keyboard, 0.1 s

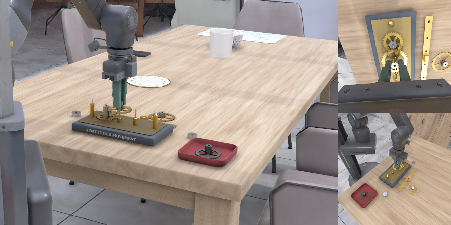R -118 455 1471, 0 100 0, 41 0 91, 17. Base. Camera 1301, 1 31 95, 100 -4 0

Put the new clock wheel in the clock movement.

> f3 x6
